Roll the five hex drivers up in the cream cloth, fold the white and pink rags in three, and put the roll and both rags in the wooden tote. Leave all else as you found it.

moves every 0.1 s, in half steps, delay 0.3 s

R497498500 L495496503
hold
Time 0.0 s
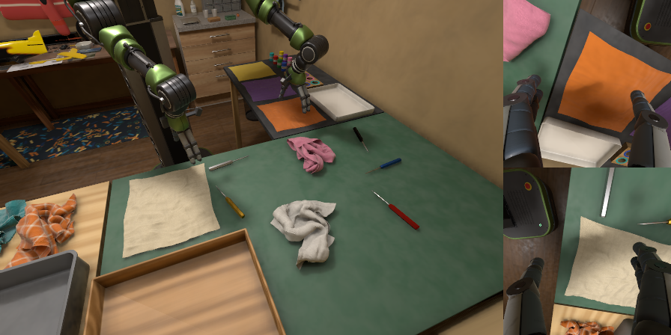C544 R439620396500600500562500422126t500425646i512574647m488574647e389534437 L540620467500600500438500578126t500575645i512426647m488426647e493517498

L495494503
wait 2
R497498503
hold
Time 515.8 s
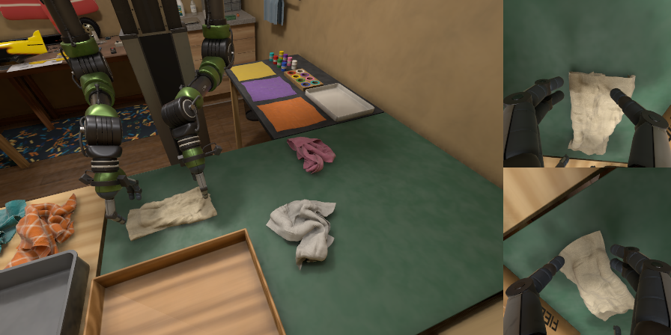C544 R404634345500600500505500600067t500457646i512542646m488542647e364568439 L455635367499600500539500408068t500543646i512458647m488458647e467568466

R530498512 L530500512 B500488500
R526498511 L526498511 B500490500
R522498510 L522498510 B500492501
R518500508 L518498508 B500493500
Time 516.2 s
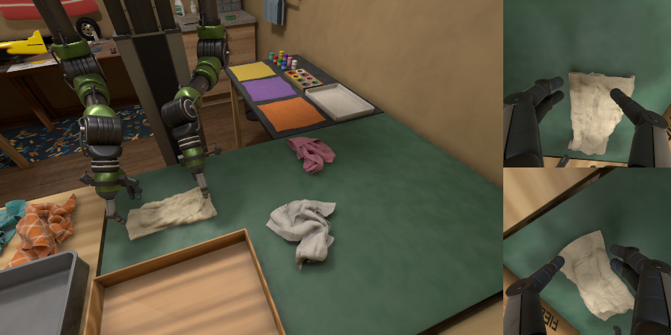C544 R404634345500600500506500600067t500457646i512542646m488542647e359568436 L455635367499600500539500408068t500543646i512458647m488458647e463568467

R516498508 L517500506 B500494500
R513498507 L511500504 B500496500
L508500503
hold
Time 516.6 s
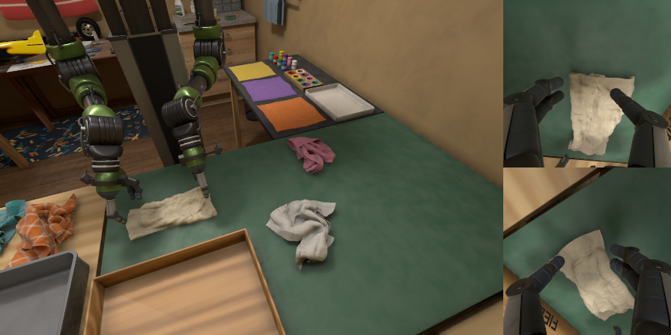C544 R404634345500600500506500600067t500457646i512542646m488542647e357568434 L455635367499600500539500408068t500543646i512458647m488458647e459568468

L503498503
hold
hold
hold
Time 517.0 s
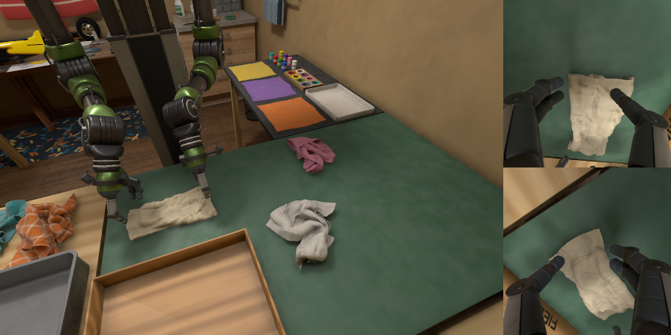C544 R405634346500600500505500600067t500457646i512542646m488542647e356568433 L456635367499600500539500408068t500543646i512458647m488458647e459568468

R499500502500496500500
R499502502500490500500 L497502501
R497504501500482500500 L497504501
R497506501500476500500 L497506501
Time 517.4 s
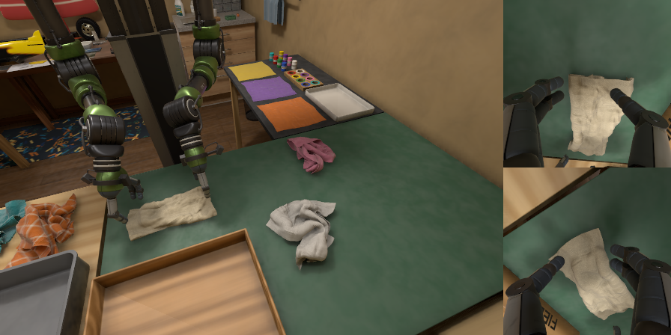C544 R405634346500600500505500600067t500457646i512542646m488542647e356568433 L456635367499600500539500408068t500543646i512458647m488458647e459568468

R496508499500474500500 L497506501
R498508499498472499500 L498506499
R496510499498472499500 L496506499
R496508501498472499500 L496506499
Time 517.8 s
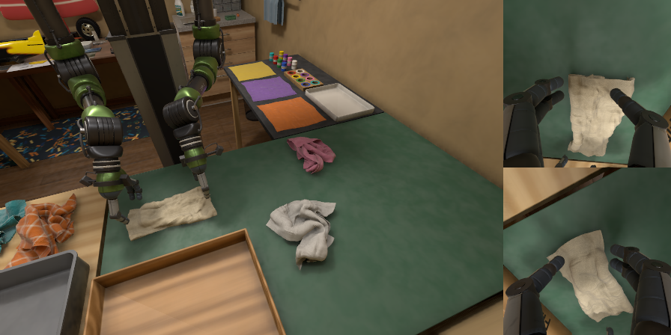C544 R405635346500600500495500600067t500457646i512542646m488542647e355568434 L456636367500600500539500408068t500543646i512458647m488458647e459568468

R496508501500476500500
R497506501500482500500 L497504501
R499502502501488498500
R499500502
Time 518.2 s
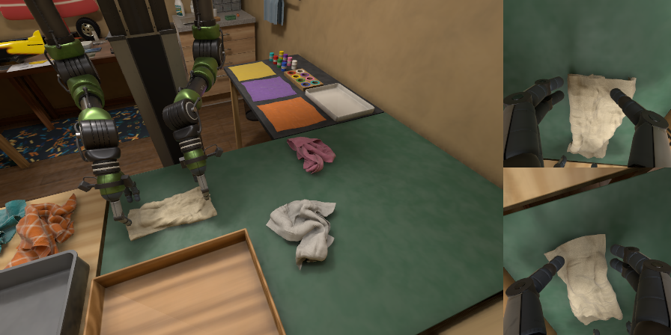C544 R404636345500600500480500598067t500457646i512542646m488542647e355568435 L455637366500600500539500408068t500543646i512458647m488458647e459568468

hold
hold
hold
R499502502 L499502502
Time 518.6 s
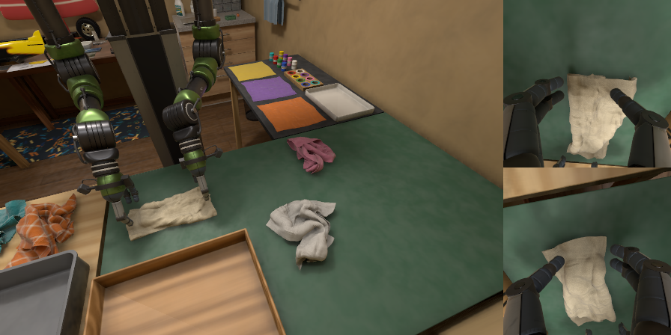C544 R404637345500600500473500596067t500457646i512542646m488542647e354568435 L455637366500600500539500408068t500543646i512458647m488458647e459568467

R499508502 L499506504501502498500
R499514502 L499514504
R499520502499498502500 L499520504
R499522504 L499522504498500499500
R499524504 L499522504
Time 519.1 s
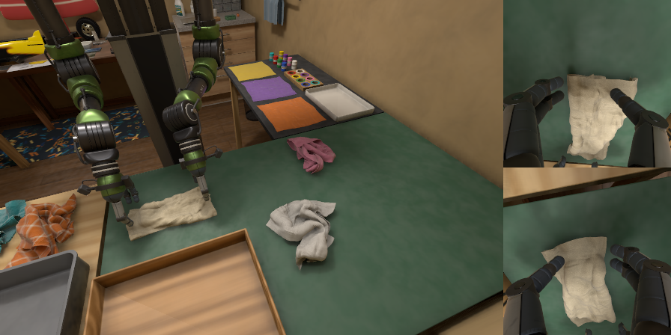C544 R404638345500600500473500596067t500457646i512542646m488542647e354568435 L455638367500600500539500408068t500543646i512458647m488458647e459568467

R499522504 L498520506
R499518504 L498518506
R499514502 L499514504
R499510502 L497510501
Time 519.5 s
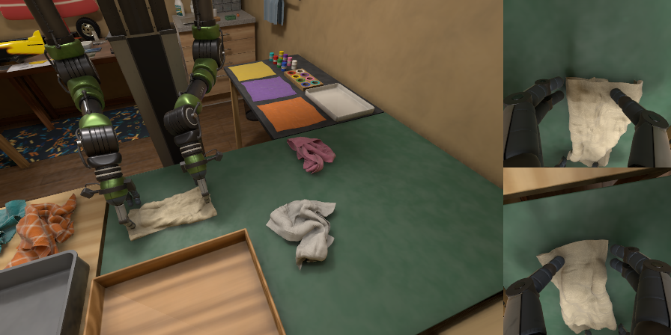C544 R404642345500600500472500596067t500457646i512542646m488542647e355568435 L455642367500600500538500408068t500543646i512458647m488458647e458568467

R499506502 L498506499
R499504502 L499504502
hold
hold
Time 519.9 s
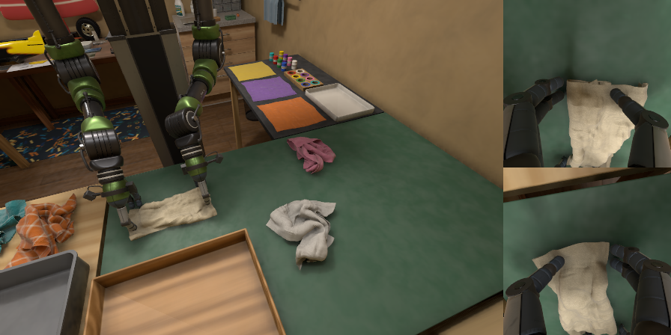C544 R404644345500600500472500596067t500457646i512542646m488542647e355568434 L454644367500600500538500408068t500543646i512458647m488458647e458568467

L499500502
hold
hold
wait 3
R499500502
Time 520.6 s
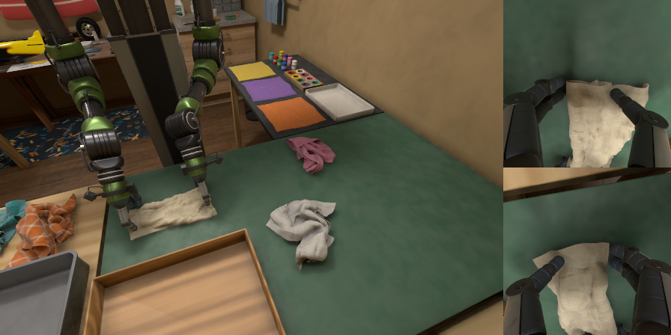C544 R404645345500600500472500596067t500457646i512542646m488542647e355568434 L454645367500600500538500408068t500543646i512458647m488458647e458568467

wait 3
Rt500502500i500497500m500497500 Lt500498500i500502500m500502500
Rt500505500i500495500m500495500 Lt500495500i500505500m500505500
hold
Rt500505500i500495500m500495500 Lt500495500i500505500m500505500
Rt500505500i500495500m500495500 Lt500495500i500505500m500505500
Rt500505500i500495500m500495500 Lt500495500i500505500m500505500
R499500502t500505500i500495500m500495500 Lt500495500i500505500m500505500
Rt500505500i500495500m500495500 Lt500495500i500505500m500505500
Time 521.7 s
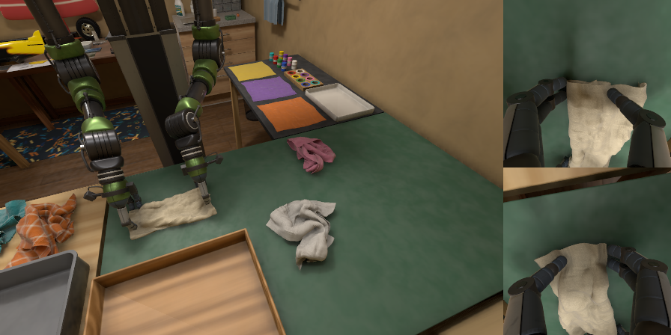C544 R404645345500600500472500596057t500462646i512536647m488536647e355568434 L454645367500600500538500408058t500538646i512463647m488463647e458568467

Rt500505500i500495500m500495500 Lt500494500i500506500m500505500
Rt500505500i500495500m500495500 Lt500494500i500506500m500506500
Rt500505500i500495500m500495500 Lt500494500i500506500m500506500
Rt500505500i500495500m500495500 Lt500494500i500506500m500506500
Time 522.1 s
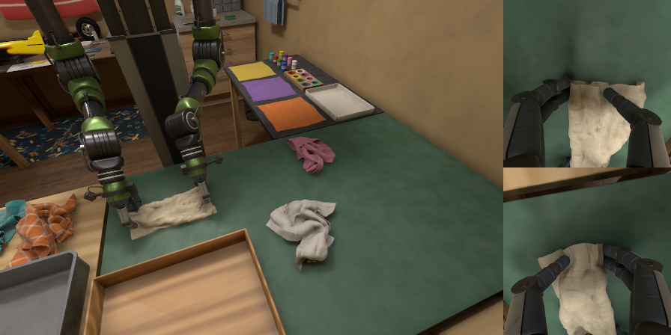C544 R404645345500600500472500596047t500466646i512531647m488531647e355568434 L454645367500600500538500408047t500532646i512469647m488469647e458568467

Rt500505500i500495500m500495500 Lt500494500i500506500m500506500
Rt500506500i500495500m500495500 Lt500494500i500506500m500506500
Rt500506500i500495500m500495500 Lt500494500i500506500m500506500
Rt500506500i500495500m500495500 Lt500493499i500506499m500506499
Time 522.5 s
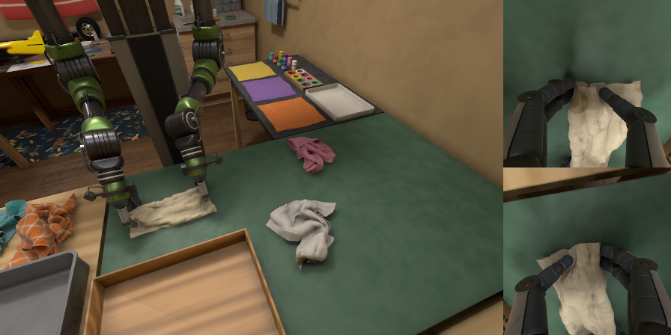C544 R404645345500600500472500596037t500471646i512525647m488525647e355568434 L454645367500600500538500408034t500526646i512476647m488475647e458568467

Rt500506500i500495500m500495500 Lt500493499i500506499m500507499
Rt500506500i500495500m500495500 Lt500493500i500506500
Rt500506500i500495500m500495500 Lt500494500m500506500
Rt500506500i500495500m500495500 Lt500494500i500504500m500505500
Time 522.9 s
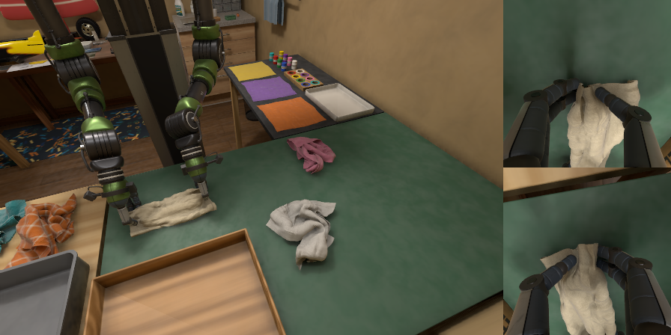C544 R404645345500600500472500596026t500477646i512519647m488519647e355568434 L454645367500600500538499408021t500520646i512482647m488480647e458568467

Rt500506500i500495500m500495500 Lt500494499i500505500m500505500
Rt500506500i500495500m500494500 Lt500494500i500505500m500506500
Rt500507500i500495500m500494500 Lt500494500i500505500m500506500
Rt500507499i500495500m500493499 Lt500494500i500506500m500507500
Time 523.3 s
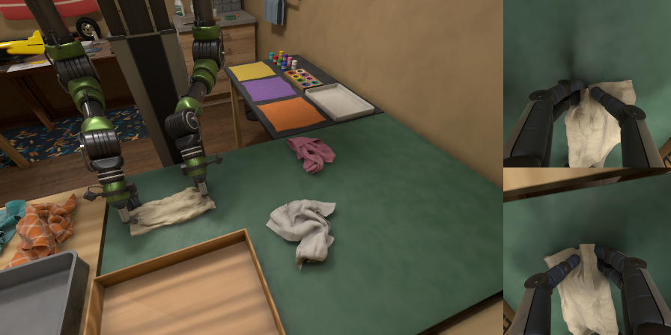C544 R404645345500600500472500596015t500482646i512514647m488514647e355568434 L454644367500600500538499408010t500513646i512488647m488486647e458568467

Rt500502499i500495500m500493499 Lt500499499i500506500m500508499
Ri500494500m500492499 Li500506500m500509499
Ri500494499m500493499 Li500506499m500509498
Ri500494499m500493499 Lt500497499i500502499m500505498
